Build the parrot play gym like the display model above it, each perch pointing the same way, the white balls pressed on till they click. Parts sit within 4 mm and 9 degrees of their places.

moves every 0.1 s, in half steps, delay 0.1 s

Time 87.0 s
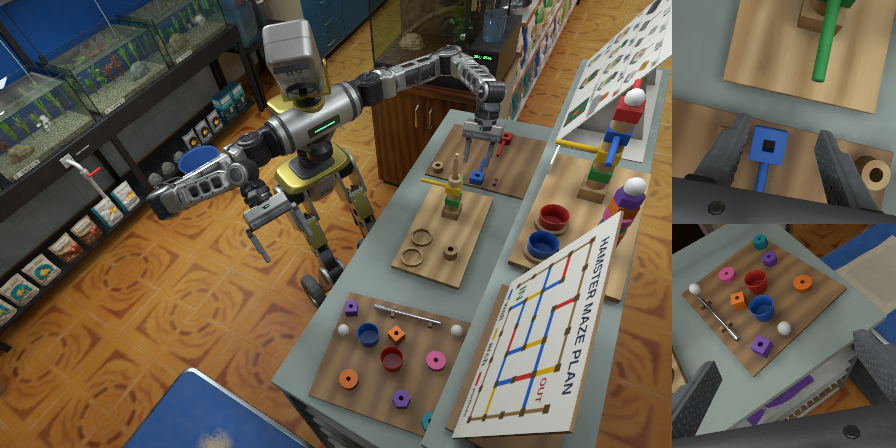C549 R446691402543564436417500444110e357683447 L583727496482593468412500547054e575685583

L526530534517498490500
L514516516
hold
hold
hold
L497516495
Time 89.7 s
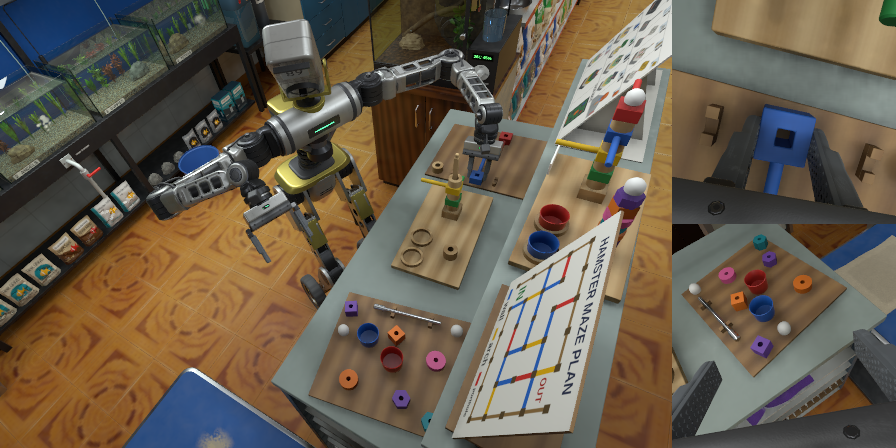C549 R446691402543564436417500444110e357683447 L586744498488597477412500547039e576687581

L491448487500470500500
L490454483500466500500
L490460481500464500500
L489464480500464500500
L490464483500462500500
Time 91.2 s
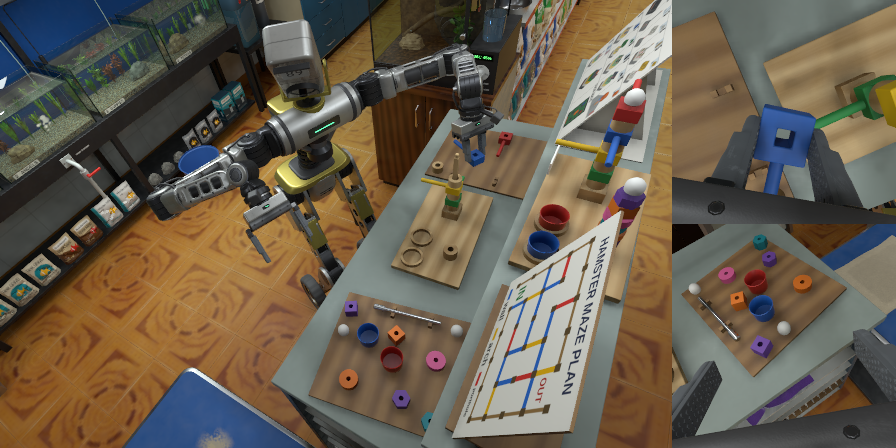C549 R446691402543564436417500444110e357683447 L578711486512597477411500455039e578677568

L491464485500462500500
L489466485500464500500
L488464484500464500500
L489464485500462500500
L489464485500462500500
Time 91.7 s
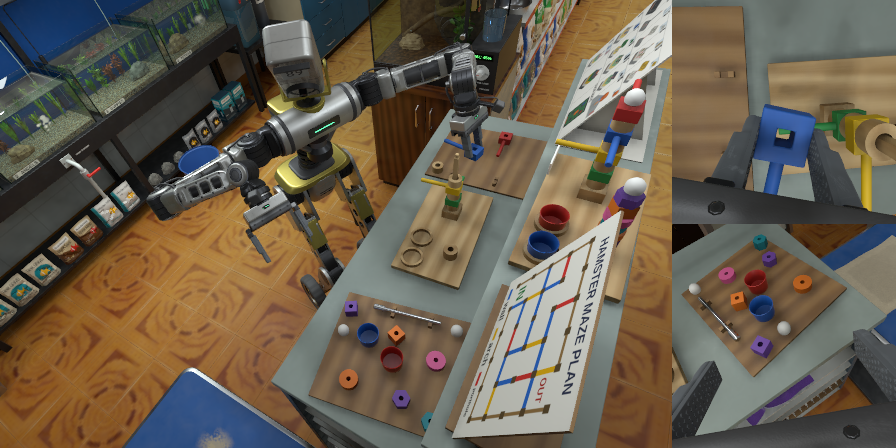C549 R446691402543564436417500444110e357683447 L575701482519597482432500427039e578671558

L489466485500464500500e490468466
L489464485500464500500e486460467
L489464485500464500500e483456471
L488464484500464500500e480456472
L487464486500464500500e478454474
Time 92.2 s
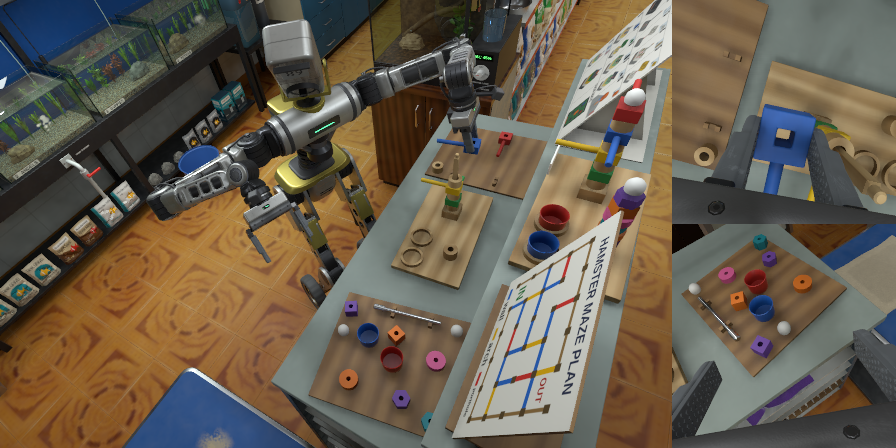C549 R446691402543564436417500444110e357683447 L572692477524597490460500408039e575662549

L489464487500462500500e474452475
L489464485500462500500e472454474
L488466484500464500500e470456474
L488466484500464500500e467456475
L487468486500464500500e465458474
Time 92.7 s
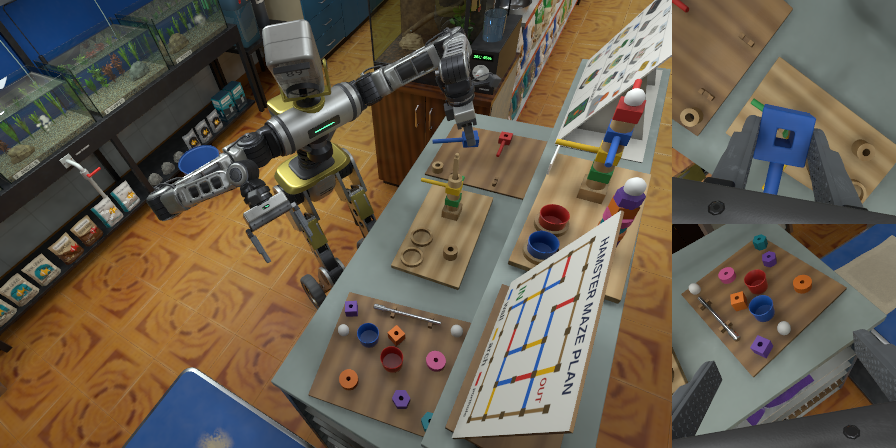C549 R446691402543564436417500444110e357683447 L569682473526597499494500400039e568650542

L485472486500464500500e463462474
L486478484500464500500e463464474
L486482482500464500500e461468473
L486486482499464498500e462472472
L486488484499464498500e464478472
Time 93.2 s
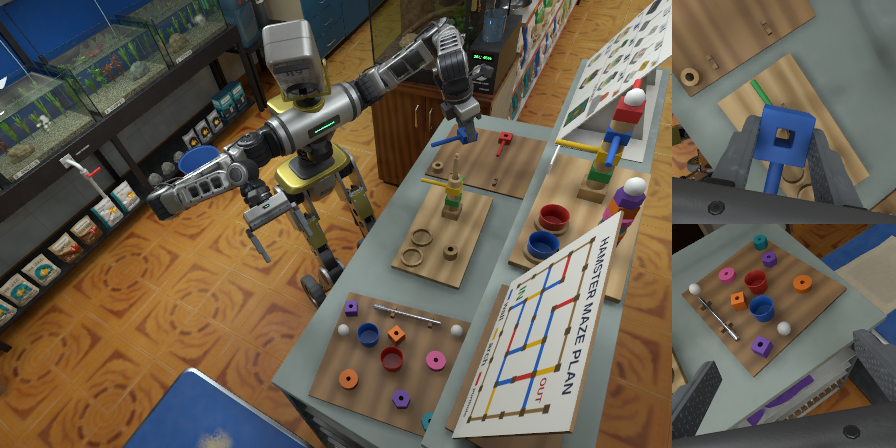C549 R446691402543564436417500444110e357683447 L566675469524597508528501404039e558640535

L484492483500462500500e469486469
L484496481500462500500
L483502479500464500500
L483506479500464500500
L482510481500464500500
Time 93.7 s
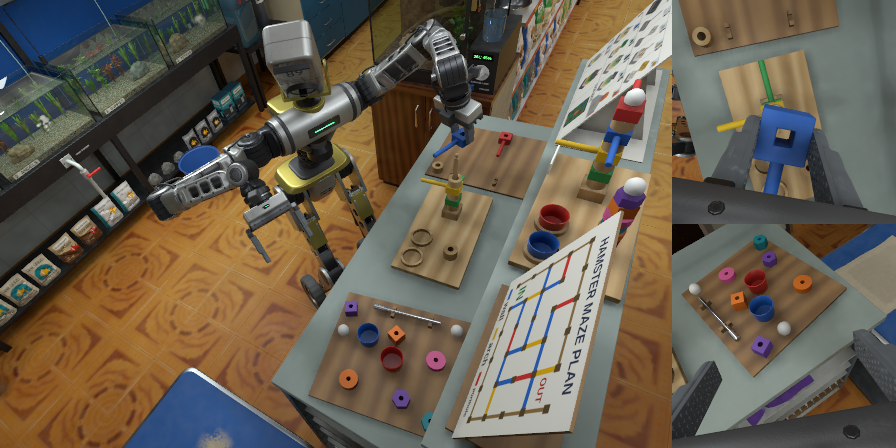C549 R446691402543564436417500444110e357683447 L561673464521596515559500419039e550637526

L483514479500464500500
L481518478500464500500
L481520478500466500500
L486518482500472500500
L491514487500478500500
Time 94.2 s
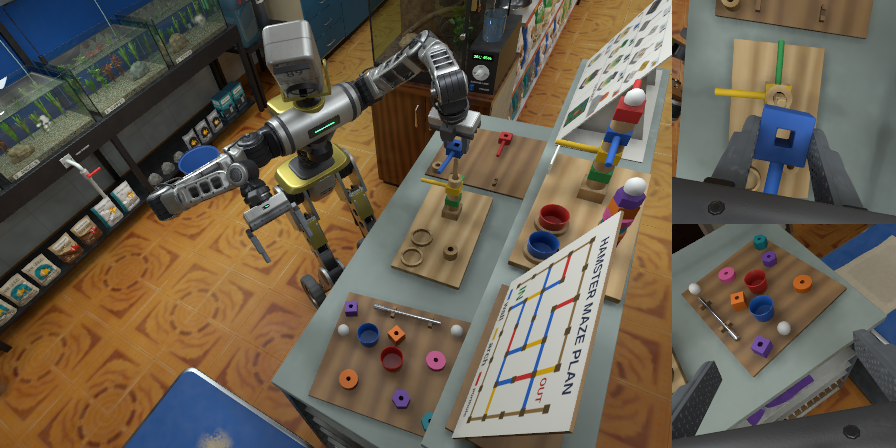C549 R446691402543564436417500444110e357683447 L556677459515596522583500444039e545639517

L493508494
hold
hold
hold
L509502515
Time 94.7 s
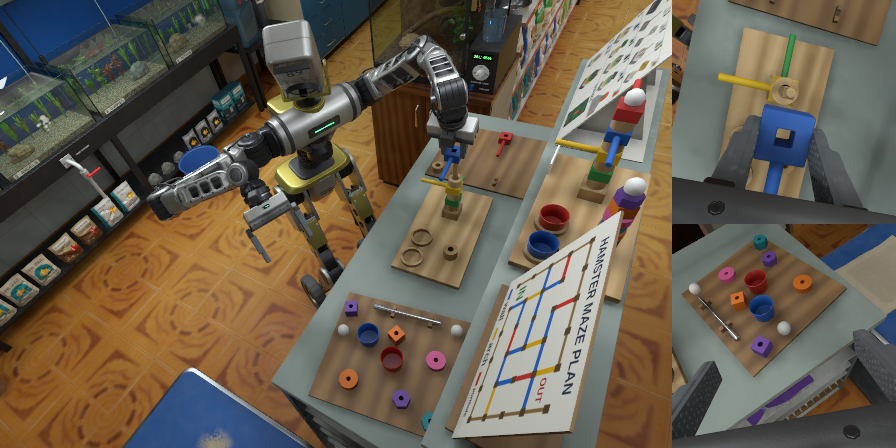C549 R446691402543564436417500444110e357683447 L555679457513596523588500452039e544641515

L517504529
L522504535
L517504529
L510512517
L503518505
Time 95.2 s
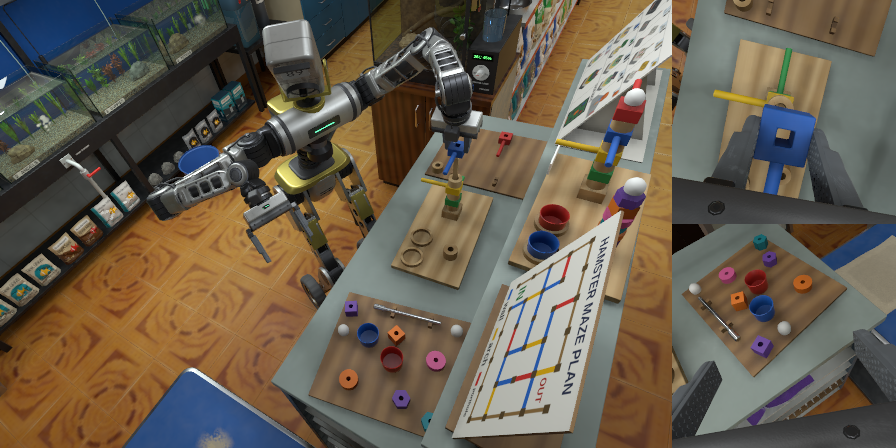C549 R446691402543564436417500444110e357683447 L558680463513596523588500452039e549639522

L500520500
L500520500
L500520500
L500522500
L500526500
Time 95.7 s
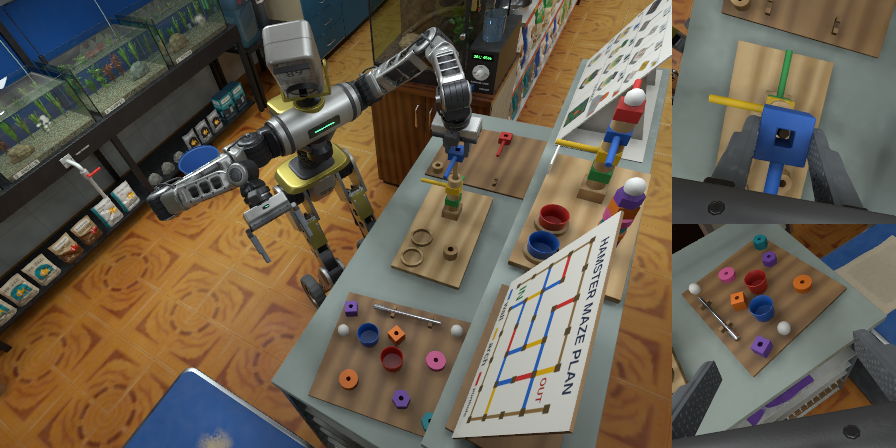C549 R446691402543564436417500444110e357683447 L559685464513596523588500452039e551640523

L500536500
L498554499
L498568499
L498566499
L499550498e507510498
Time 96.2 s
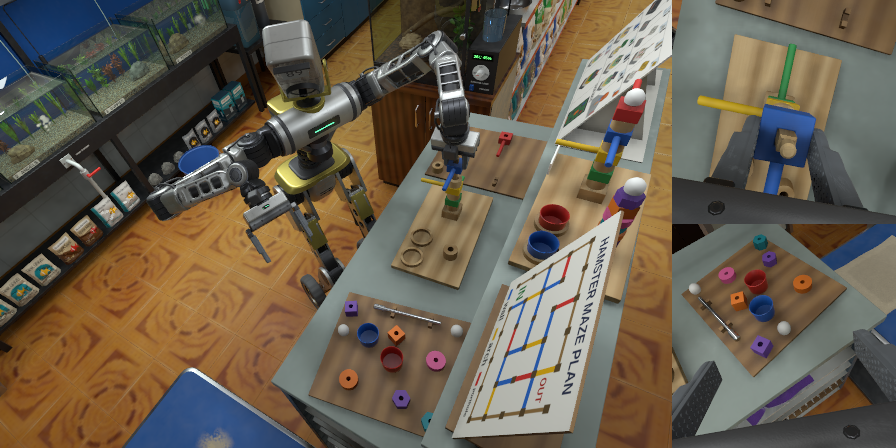C549 R446691402543564436417500444110e357683447 L559698464513596523588500452039e555644523

L500528500
hold
L500500500
hold
L500500500500498500517
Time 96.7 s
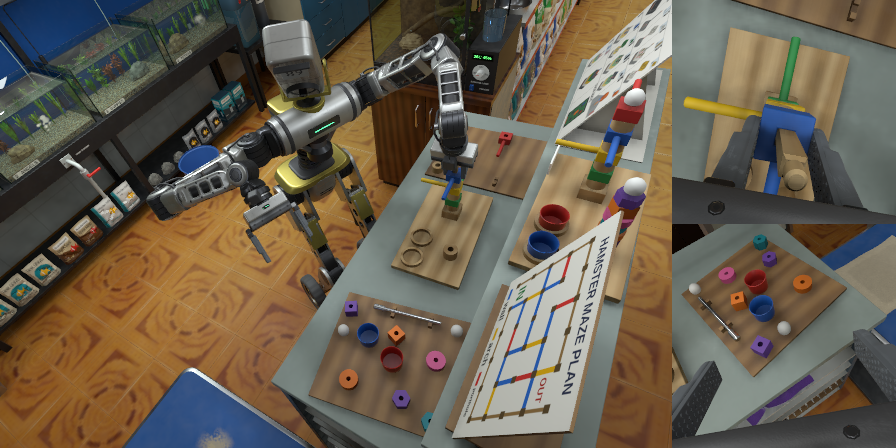C549 R446691402543564436417500444110e357683447 L558705464513596523588500452039e556645523

hold
hold
hold
L501496498
L497476495
L494456492
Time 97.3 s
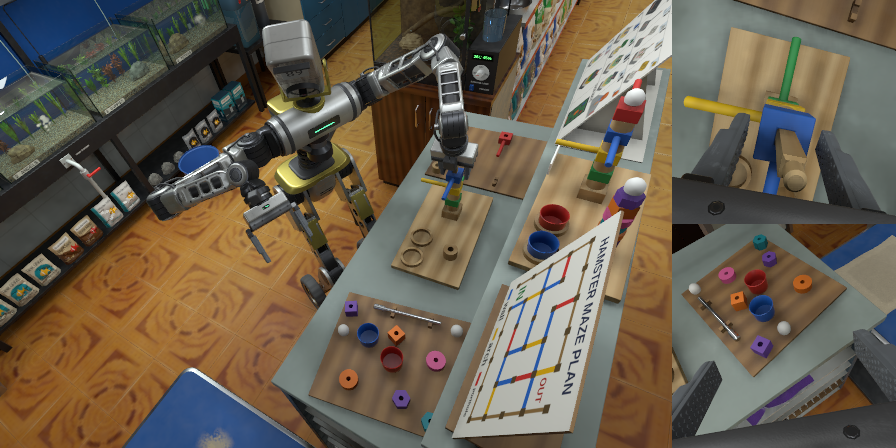C549 R446691402543564436417500444110e357683447 L559704464513596523588500453056e556645523

L495450497500502500500
L500458508500504500497
L509482535500506500500
L514510564500508500500
L512534580499516502500
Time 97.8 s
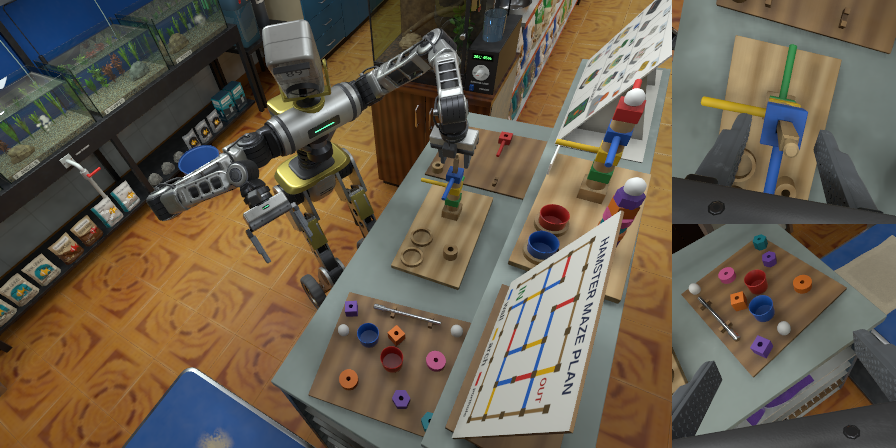C549 R446691401543564436417500444110e357683447 L558695466513596523587500450053e555642525

L503548585500522500500
L492556585500528500500
L489558582500530500500
L487558581502530501500
L487558583502530501500
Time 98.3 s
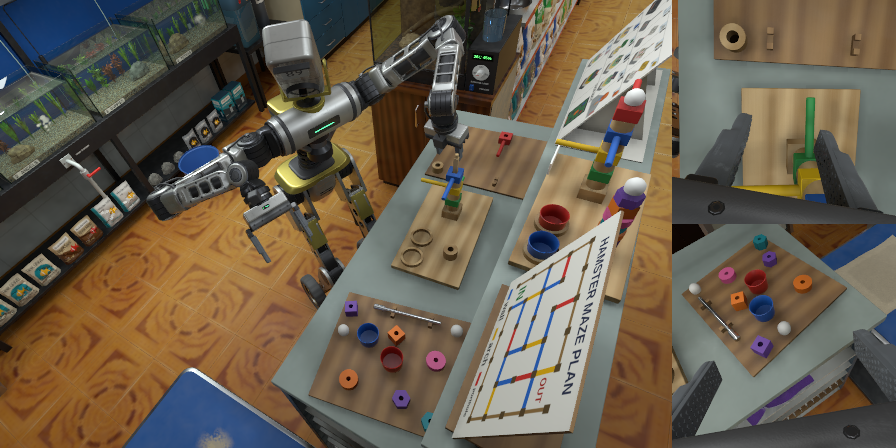C549 R446691402543564436417500444110e357683447 L559707488518597518574499433053e565645547

L487558583501530502500
L487560581499530502500e527554571
L487566573500526500500e529570563
L490568563500520500500e524576552
L494558546502514501500e517562538
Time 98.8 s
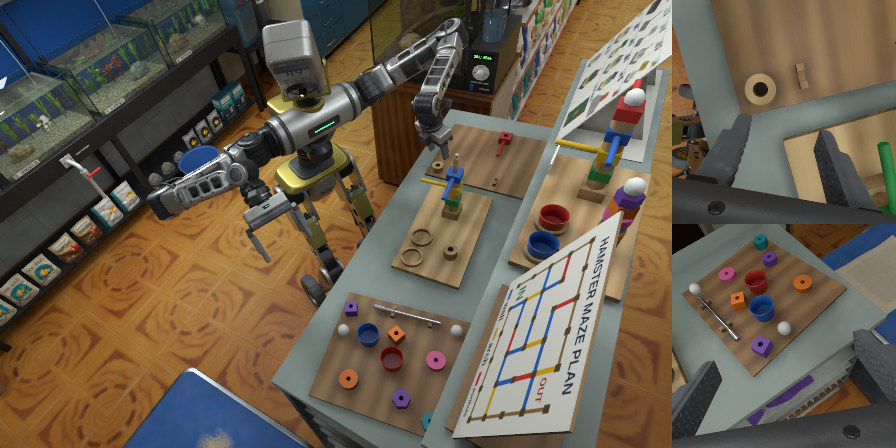C549 R446691402543564436417500444110e357683447 L555724509522597513553499416053e573658566

L497542528502508501500e511546521
L499522512
hold
L500500500
hold
L500502500
L504516501
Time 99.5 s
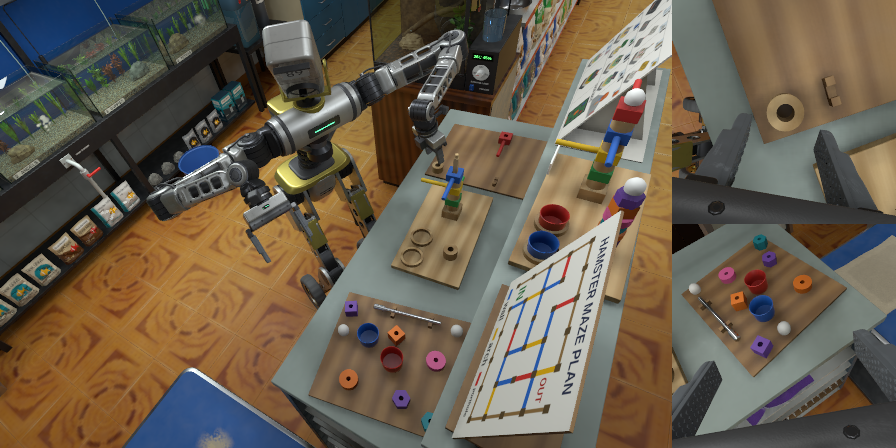C549 R446691402543564436417500444110e357683447 L554733516522597512548500412053e576668572

L507532504
L509544504e507532504
L509546504e507538504
L510542503e507534506
L508532502e503524503
